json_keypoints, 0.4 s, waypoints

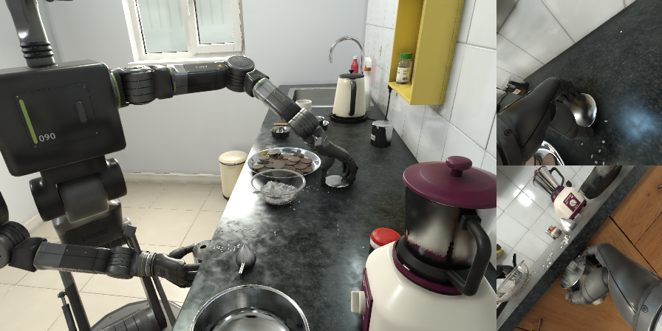R 363 220 854, 3 100 -9, 100 -3 0, 68, tips 15 6 124, 21 88 125, 4 89 125, -12 89 121, -28 89 109. L 399 670 927, 1 2 -100, -49 -87 -2, 72, tips 15 -2 124, 22 -89 125, 4 -89 125, -13 -82 121, -28 -84 109. Camera 980 -40 1410, -76 50 -42, 57 82 -6
{"right": {"points": [359.0, 100.7, 864.8, 319.3, 221.7, 854.2, 407.1, 218.7, 854.4], "thumb": [15.1, 5.6, 124.3], "index": [21.2, 87.9, 125.5], "middle": [3.9, 89.0, 125.3], "ring": [-12.4, 89.3, 121.2], "little": [-27.9, 89.4, 109.2]}, "left": {"points": [398.2, 667.7, 1046.7, 376.6, 629.6, 926.0, 421.3, 709.5, 927.5], "thumb": [14.6, -2.2, 124.4], "index": [21.7, -88.6, 125.4], "middle": [4.2, -89.1, 125.4], "ring": [-12.7, -81.9, 121.5], "little": [-27.9, -83.7, 108.9]}}

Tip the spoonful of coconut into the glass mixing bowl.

{"right": {"points": [359.1, 101.0, 864.9, 326.4, 221.8, 854.2, 400.0, 219.2, 854.4], "thumb": [15.7, 27.9, 123.3], "index": [21.4, 76.9, 125.4], "middle": [3.8, 83.0, 125.1], "ring": [-11.5, 85.2, 121.3], "little": [-27.9, 89.6, 109.5]}, "left": {"points": [386.0, 658.6, 1054.3, 371.1, 625.5, 933.6, 402.2, 696.0, 935.1], "thumb": [16.1, -33.5, 122.2], "index": [20.7, -70.7, 124.3], "middle": [3.8, -80.3, 124.7], "ring": [-12.6, -78.5, 120.8]}}
